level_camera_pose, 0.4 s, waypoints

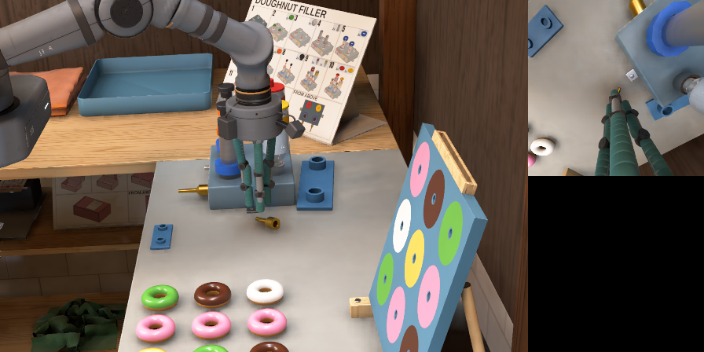R -42 715 1482, 0 100 0, -13 0 99, 23. Camera 764, -2 41 91, 100 4 0
R490679620500600500487500599023

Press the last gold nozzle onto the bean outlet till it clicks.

R490688621500600500487500599023
